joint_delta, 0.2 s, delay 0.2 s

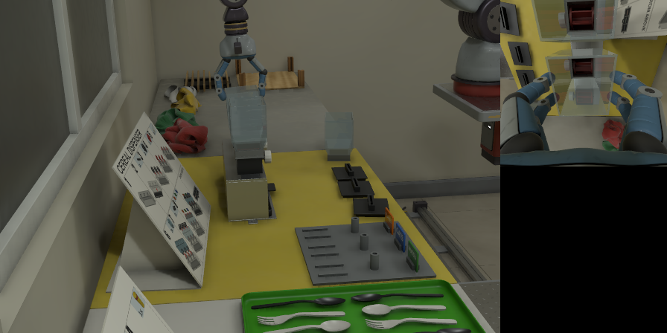R joints -5 48 72 3 62 4, 895 71 284, -4 5 -100, 100 -1 -4, 81, tips 18 -50 146, 18 47 147, -18 47 147, -18 -50 147. Torso joints 517. Base. Camera 976 1718 649, -5 -94 -33, -100 7 -4

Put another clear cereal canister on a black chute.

R486481542468451530485t500512499i500482499m500482499r500518499 B500500500
